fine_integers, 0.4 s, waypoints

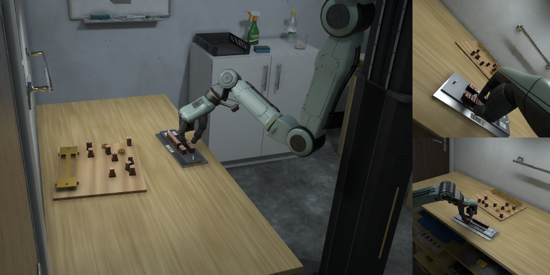R 435 -323 51, 10 -13 -99, 99 11 9, 7, tips 19 38 149, 21 76 150, 8 54 76, -13 51 67. Base. Camera 795 1110 774, -26 -86 -43, -96 26 4
43530,-32290,5108,19897,22182,-404,738,1923,3836,14866,2067,7587,15016,846,5382,7562,-1342,5058,6744,0,0,0

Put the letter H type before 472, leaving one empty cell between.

48880,-31680,7108,19901,22193,-409,935,1932,3635,14849,2006,7635,15018,849,5273,8261,-1337,4862,7723,-1,1,-1
